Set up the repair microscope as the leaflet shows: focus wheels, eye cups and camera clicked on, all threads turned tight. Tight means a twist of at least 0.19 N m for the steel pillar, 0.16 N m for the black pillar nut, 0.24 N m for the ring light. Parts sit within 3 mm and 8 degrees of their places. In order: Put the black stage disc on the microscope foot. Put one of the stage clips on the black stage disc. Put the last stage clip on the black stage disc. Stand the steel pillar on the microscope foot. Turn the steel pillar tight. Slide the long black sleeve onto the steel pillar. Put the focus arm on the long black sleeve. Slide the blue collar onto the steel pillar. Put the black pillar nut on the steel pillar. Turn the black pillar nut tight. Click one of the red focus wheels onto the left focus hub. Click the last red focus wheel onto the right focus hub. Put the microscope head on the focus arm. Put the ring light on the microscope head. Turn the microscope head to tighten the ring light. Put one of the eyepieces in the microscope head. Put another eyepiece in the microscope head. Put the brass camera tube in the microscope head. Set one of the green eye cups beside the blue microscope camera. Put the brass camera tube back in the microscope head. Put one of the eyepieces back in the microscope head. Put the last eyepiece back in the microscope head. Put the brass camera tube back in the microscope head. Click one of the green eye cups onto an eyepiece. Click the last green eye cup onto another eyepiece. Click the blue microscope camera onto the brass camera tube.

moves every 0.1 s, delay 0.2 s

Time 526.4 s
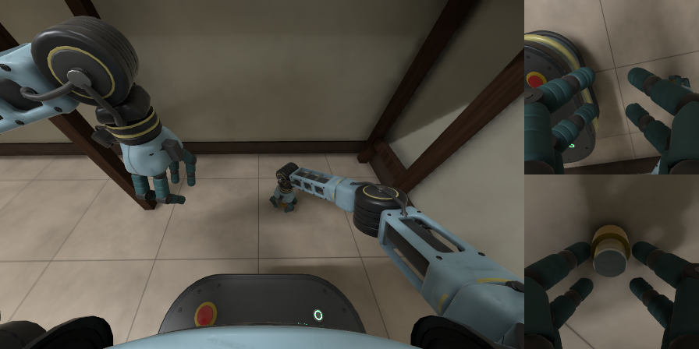C551 R526674352500600500587500451029t519478631i519523631m481522631r481477631e565583296 L460570302501600500523500597026t519521631i519479631m481479631r481521631e390533277 E500550

Rt500508496i500485494m500489495r500511495
Rt500509497m500489496r500511496
Rt500511497i500483495m500490497r500510497
hold
Rr500503499
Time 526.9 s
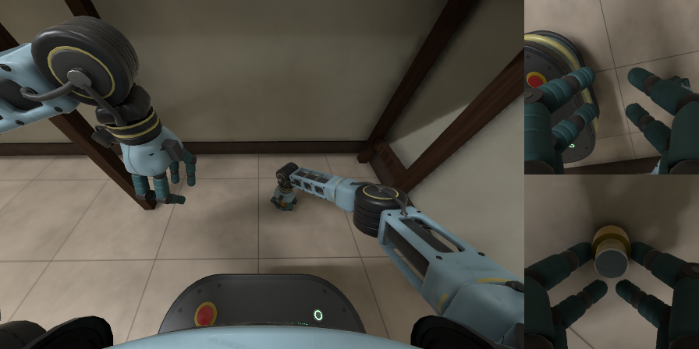C551 R526674352500600500587500451027t519479630i519521631m481510627r481490627e565583296 L460570302501600500523500597026t519521631i519479631m481479631r481521631e390533277 E500550

R500499500
R500496500
R500493500
R500488500
R500483500
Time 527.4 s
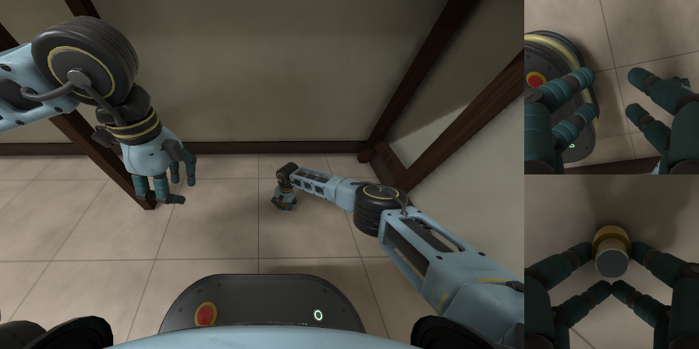C551 R526673352500600500587500451026t519479630i519522631m481507627r481493626e565583296 L460570302501600500523500597026t519521631i519479631m481479631r481521631e390533277 E500550

R500480500
R500480500
R501483500
R500488499
R500493500
